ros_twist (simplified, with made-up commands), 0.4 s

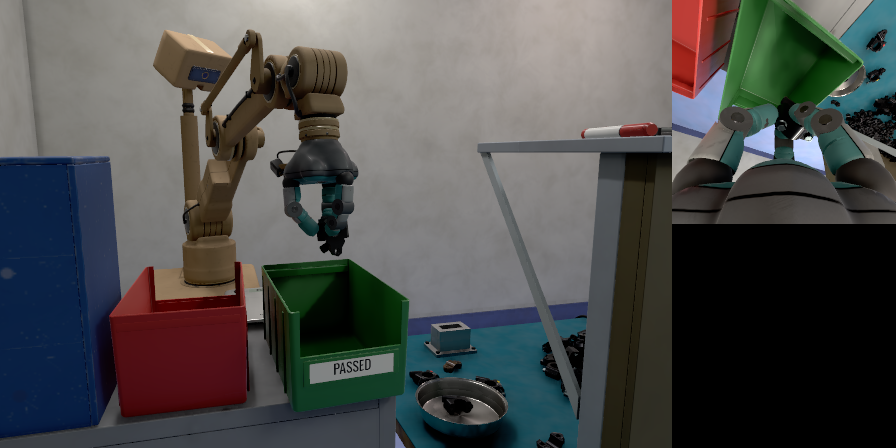R 219 -720 350, 1 -14 -99, 100 5 1, 13, tips 0 -18 118, 15 9 119, -14 8 119. Camera 79 -1379 453, 23 96 -15, 97 -23 -1

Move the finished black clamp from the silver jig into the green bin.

twist: {linear: {x: -0.011, y: -0.009, z: -0.001}, angular: {x: 0.00, y: 0.00, z: 0.00}}
gripper: {position: 0.000}
thumb: {thumb_x: 0.000, thumb_y: 0.000, thumb_z: 0.000}
index: {index_x: 0.000, index_y: 0.000, index_z: 0.003}
middle: {middle_x: -0.003, middle_y: 0.000, middle_z: 0.001}
